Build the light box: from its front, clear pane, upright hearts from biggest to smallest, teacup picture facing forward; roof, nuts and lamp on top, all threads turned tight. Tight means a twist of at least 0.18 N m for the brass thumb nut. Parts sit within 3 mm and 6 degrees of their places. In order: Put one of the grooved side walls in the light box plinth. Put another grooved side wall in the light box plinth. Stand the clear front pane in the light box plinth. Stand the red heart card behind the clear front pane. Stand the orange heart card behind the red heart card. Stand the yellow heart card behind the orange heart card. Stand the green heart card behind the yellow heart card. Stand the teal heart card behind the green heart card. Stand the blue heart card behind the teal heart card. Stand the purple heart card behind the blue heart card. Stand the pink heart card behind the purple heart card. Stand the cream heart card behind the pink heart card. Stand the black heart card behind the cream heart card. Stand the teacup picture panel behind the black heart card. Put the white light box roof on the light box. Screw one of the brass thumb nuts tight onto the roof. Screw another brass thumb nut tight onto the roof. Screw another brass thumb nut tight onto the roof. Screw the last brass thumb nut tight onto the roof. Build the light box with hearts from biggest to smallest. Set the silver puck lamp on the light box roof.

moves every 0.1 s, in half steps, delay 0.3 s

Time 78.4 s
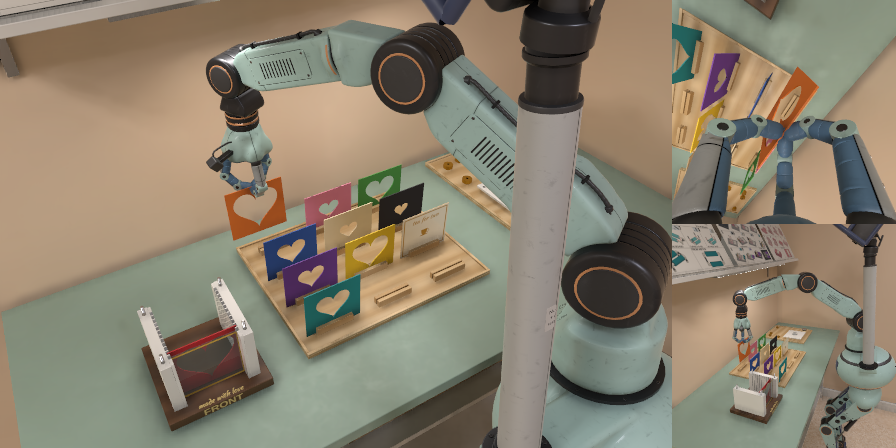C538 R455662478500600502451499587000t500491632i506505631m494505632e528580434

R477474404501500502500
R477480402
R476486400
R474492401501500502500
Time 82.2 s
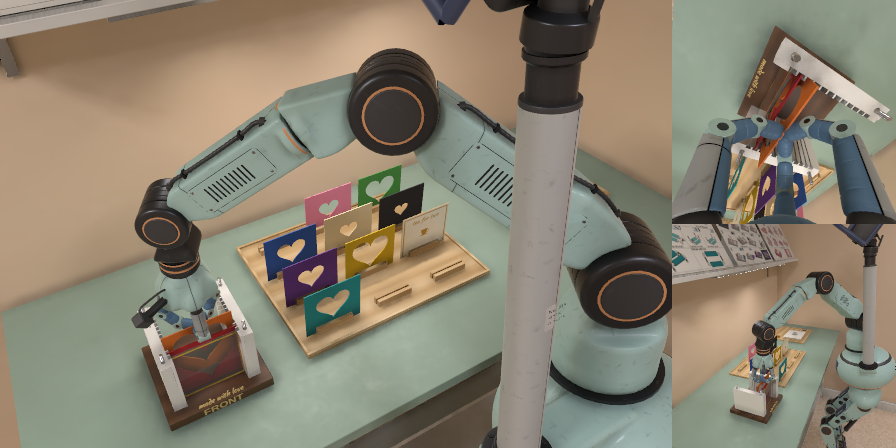C538 R439683411498600505453495588000t500491632i506505631m494505632e517579404

hold
R500500500
hold
Rt500506496i493495494m507495494
R500498500t500502499i497498498m503498498
R500494500t500499500i501500500m499500500
R503474501t500497500i503502500m497502500
R507454506t500495500i504503500m496503500
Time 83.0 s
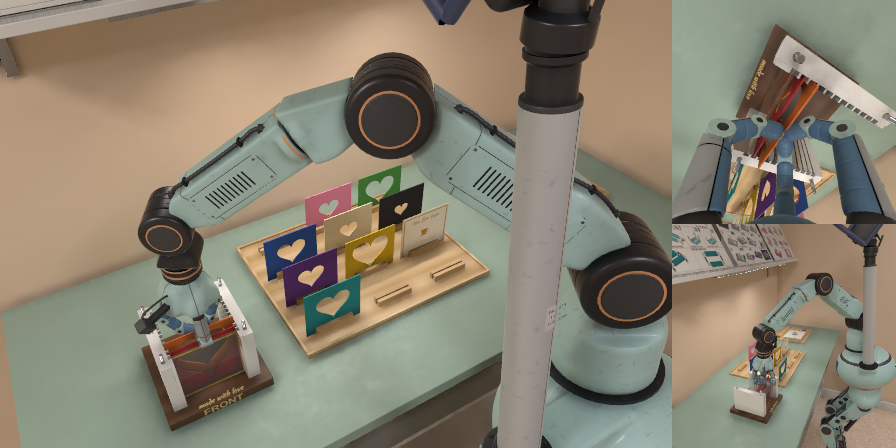C538 R439685411497600505453495588000t500491632i506505631m494505632e516580404

R525442523t500483500i514507500m486508500
R548442542t500486500
R567456560497500499500t500490501i511505501m489505501
R577478570t500498500m494502500
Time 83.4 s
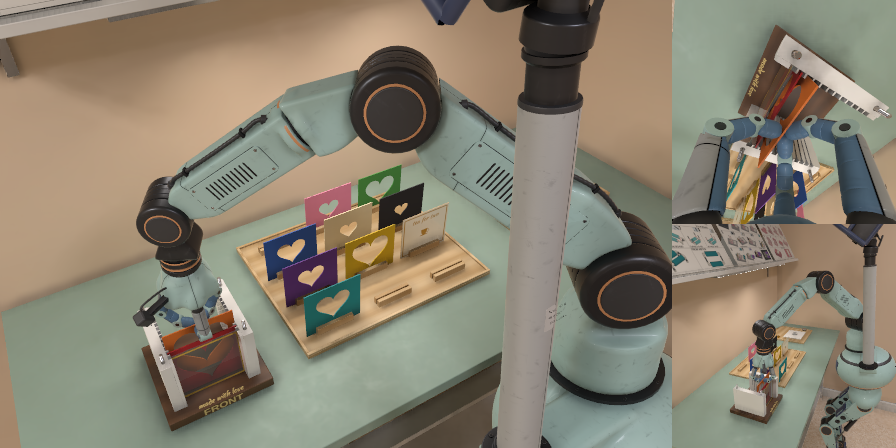C538 R441679412497600505453495588008t500487632i509507632m491507632e520575405

R583496574
R583508574499500498500
R582514572
R581516575499498498500
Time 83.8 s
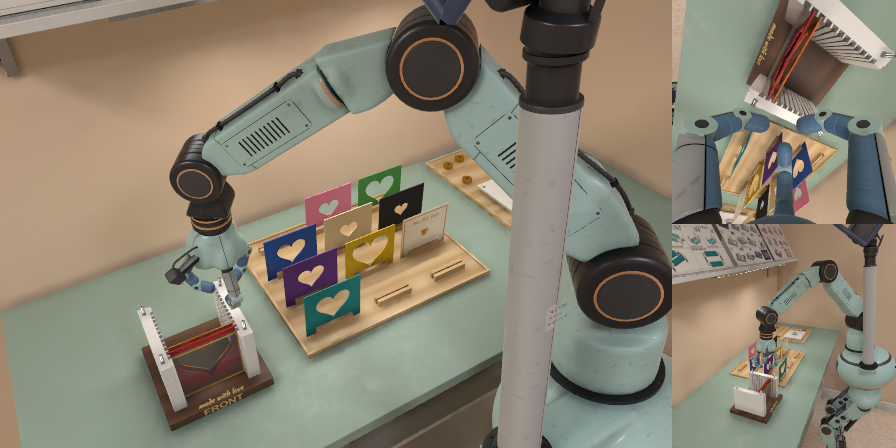C538 R456671425497600503453496588034t500474633i521512632m479513633e533564412

R583518574499498498500
R582520572499500498500
R583518574499500498500
R583518574
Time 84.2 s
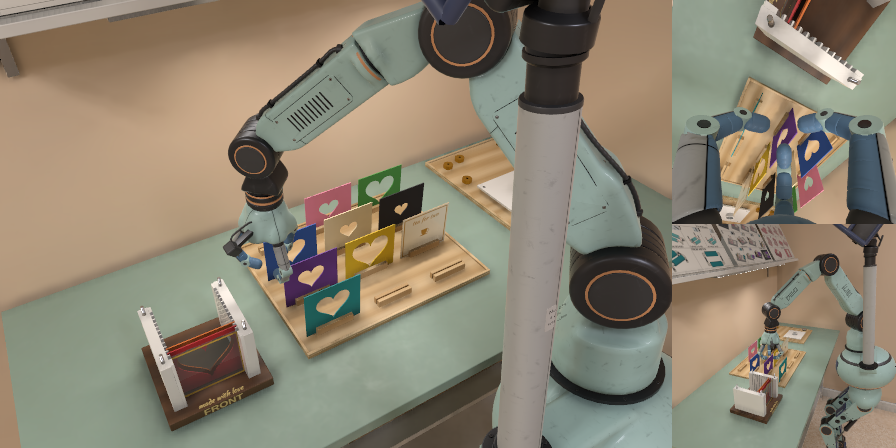C538 R472674439498600503452497588034t500475632i521513633m478513632e540560417

R583518574499500498500
R582518572
R583518574499500498500
R580516571
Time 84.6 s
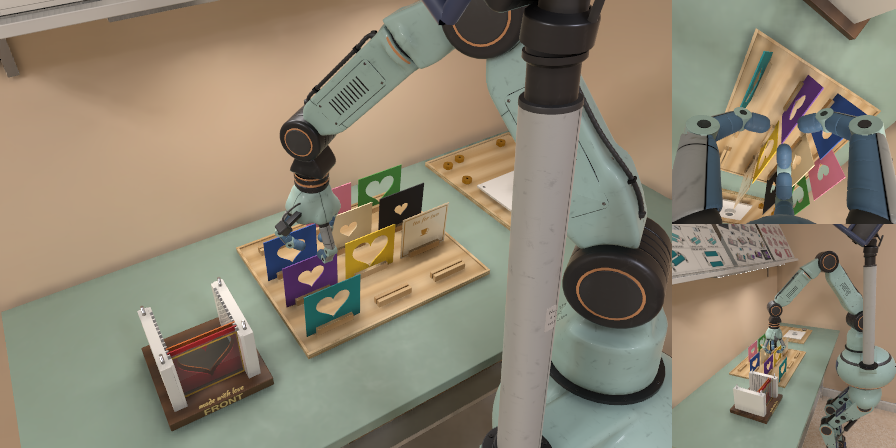C538 R490678455498600501452498588034t500475632i521513633m478513632e548558423

R567514560499500498500
R551512545
R528506524
R509502507
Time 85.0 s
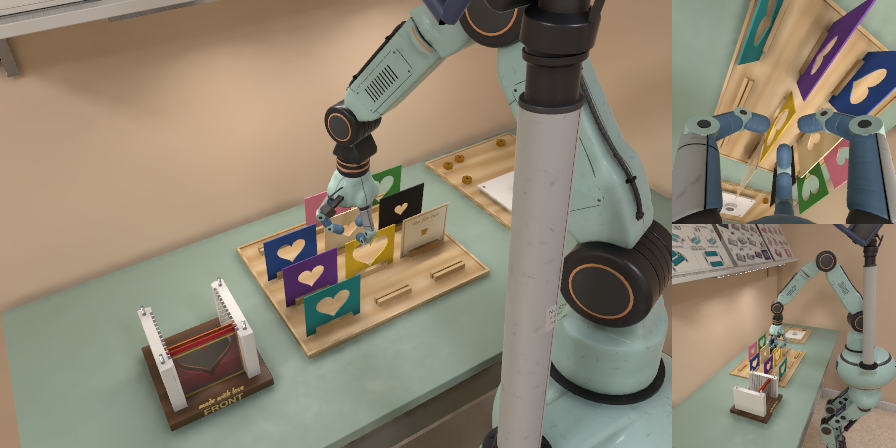C538 R507682470498600500452499588034t500475632i521513633m478513632e554558430

hold
hold
hold
hold
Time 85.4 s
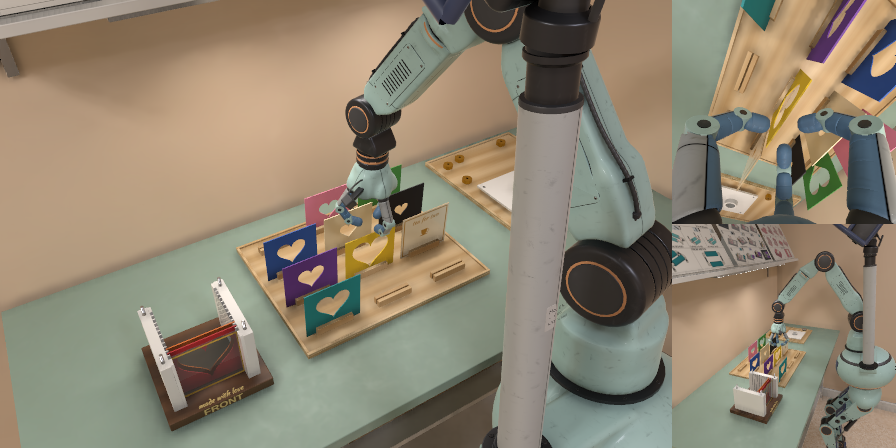C538 R514683477499600500452500588034t500475632i521513633m478513632e556558433

hold
R498514505500498500500t500506500i496497500m504498500
R495528510
R497532510i496497500m504498500
R498528505t500503500i497498500m504497500
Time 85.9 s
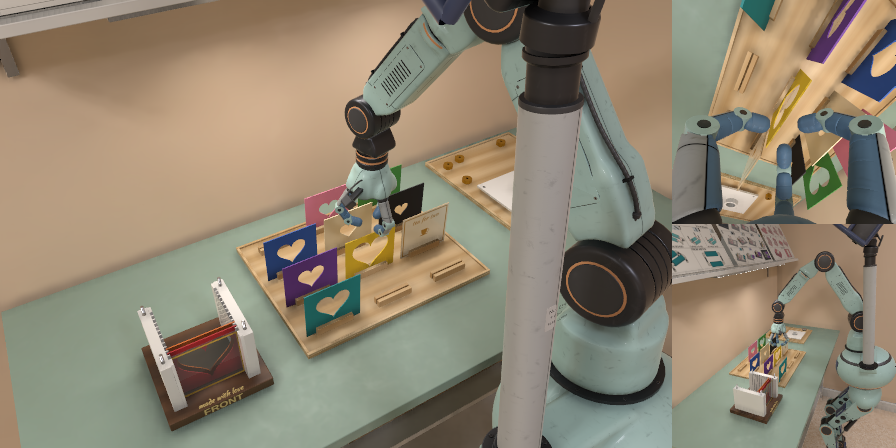C538 R514683476499600500452500588034t500475632i521513633m478513632e556558433

R500526500t500500499i497499498m502498498
R500524500t500501500i498499500m502499500
R500516500t500501499i496498498m503498498
R500504500499500498500t500501501i500500501m501500501
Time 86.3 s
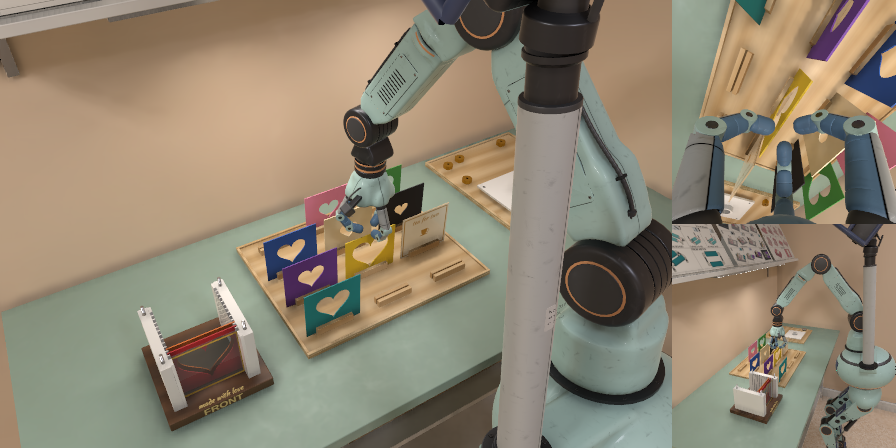C538 R514689478499600500451500587024t500481632i517510633m482511632e553562436

R500500500t500502499i497498498m503498499
Rt500499501i501501501m499501501
Rt500504501i497498501m503498501
Rt500504501m503498501
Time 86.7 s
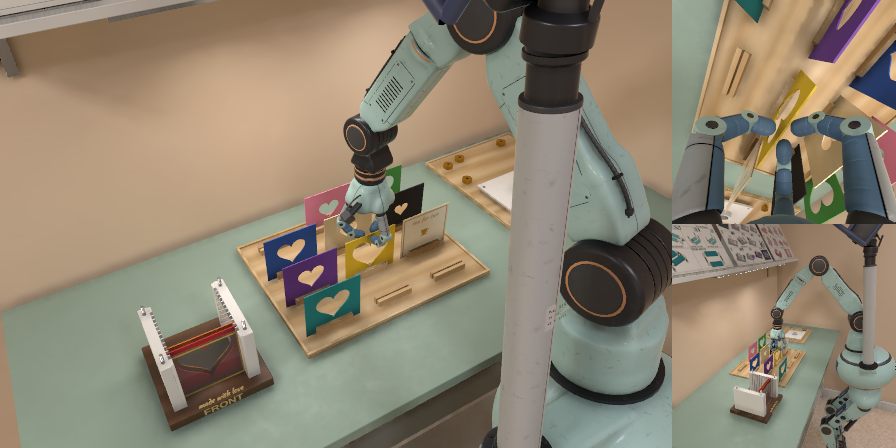C538 R514693478500600500451500587019t500482632i514508631m485509631e552564438

Rt500505500i496498501
Rt500505500i496498500m504498500
Rt500505500i495498500m504498500
Rt500504500i495497500m504498500
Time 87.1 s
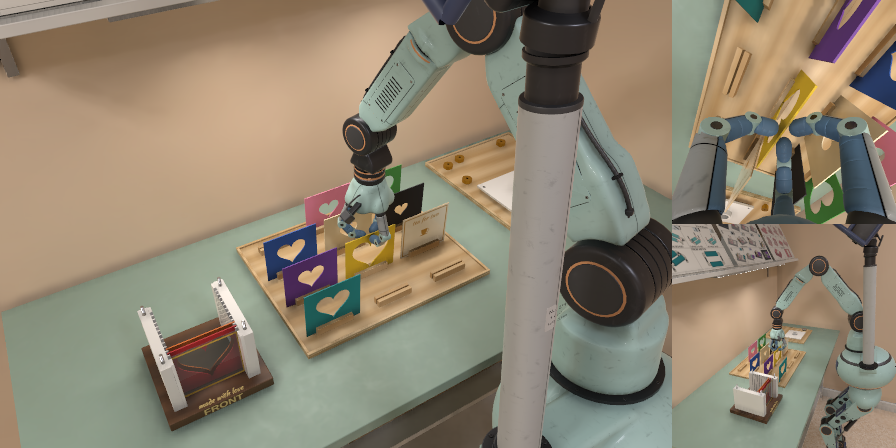C538 R514693478500600500451500587012t500486633i512507633m488507632e552564438

Rt500505500i495497500m504498500
Rt500499500i495497500m500499500
Rt500502498i497498497m502498498
Rt500505495i494495493m506496494
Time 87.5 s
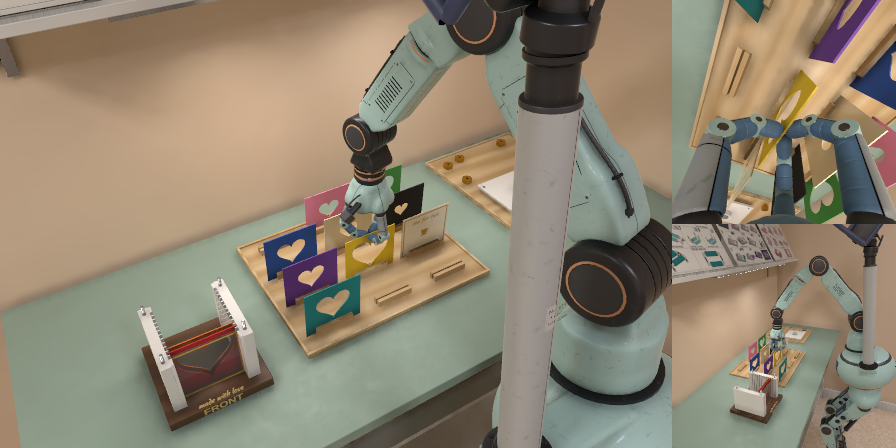C538 R514693478500600500451500587004t500490633i508505634m491505633e552564438

Rt500509493i492494490m510494491
Rm510494492
Rt500508495i491494492
hold
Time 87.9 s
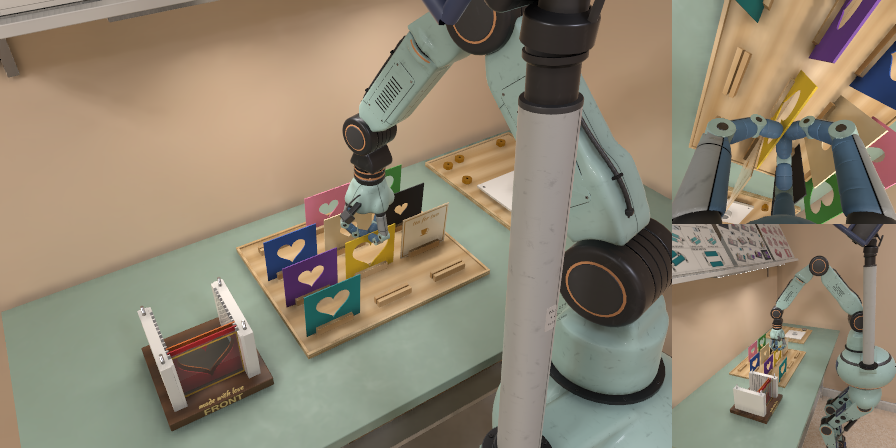C538 R514693478500600500451500587001t500490632i505505631m493505631e552564438

hold
R500474500
R500446500
R499418498
R497400497
R491392493500500500500
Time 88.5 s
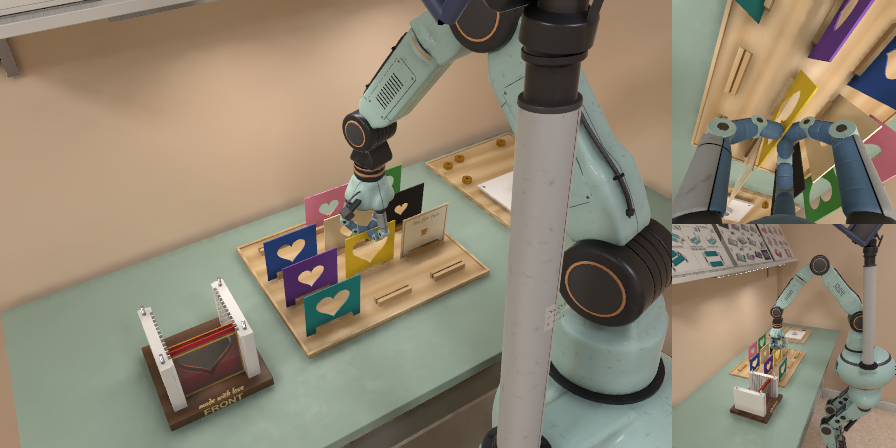C538 R514689478500600500451500587000t500491632i505505631m494505631e553563437

R485394488
R475408477
R460424468500500500500
R441446451
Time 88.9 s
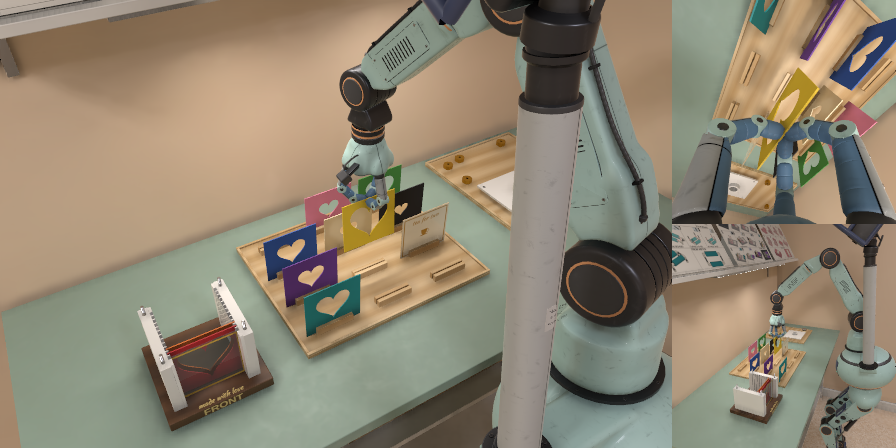C538 R512665476500600500451500587000t500491632i505505631m494505631e562553426

R425464436500500500500
R418480428
R415490427501500502500
R415498427
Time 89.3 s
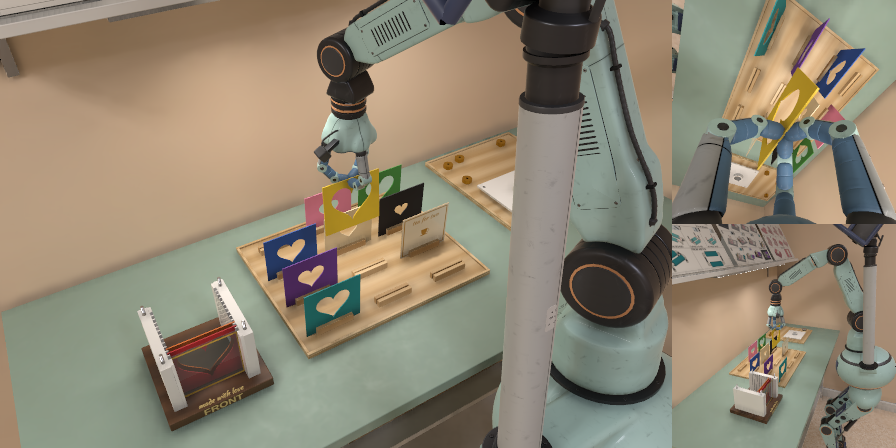C538 R502653468500600501451499587000t500491632i505505631m494505631e563550420

R415504427501500502500
R415508427503500501500
R415510425
R415508425501502502500
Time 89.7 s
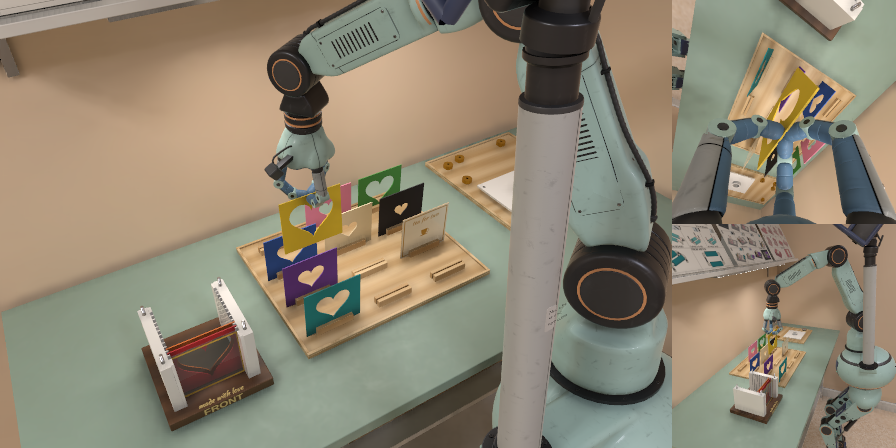C538 R484651453500600502451498587000t500491632i505505631m494505631e556552417

R415508427
R418506428501500502500
R415506427
R418504428501500504500
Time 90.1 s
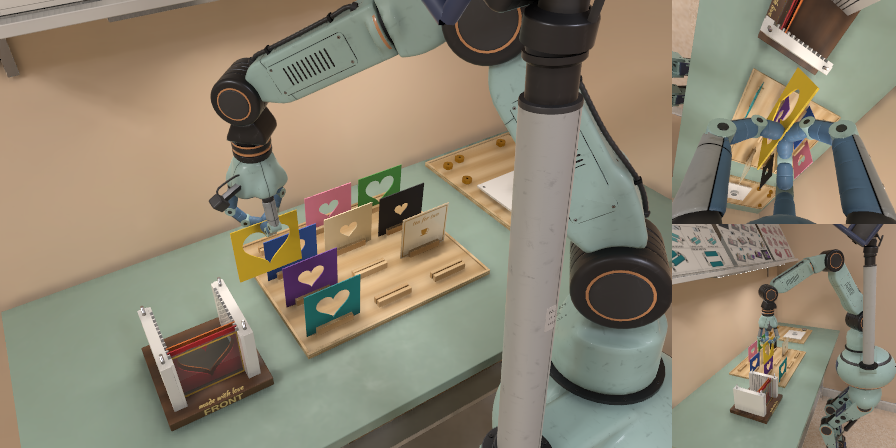C538 R466652437500600504452497587000t500491632i505505631m494505631e545556414

R418502428
R431500440
R447500456
R472500476
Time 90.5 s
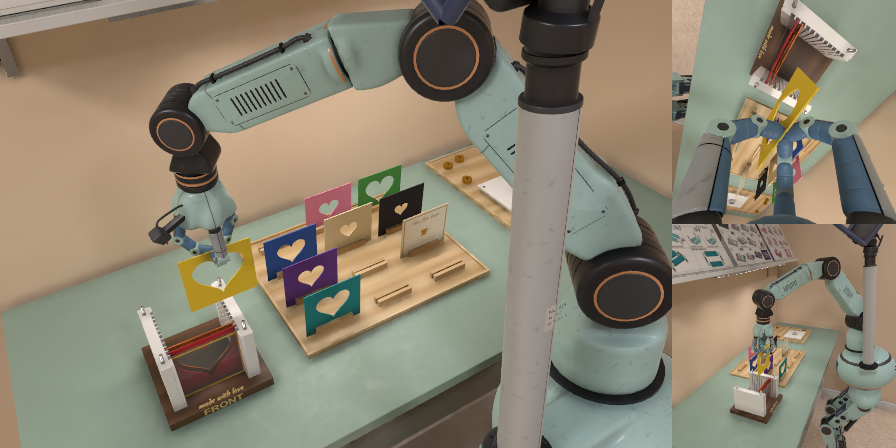C538 R447653421499600505452495587000t500491632i505505631m494505631e532564408

hold
hold
hold
hold
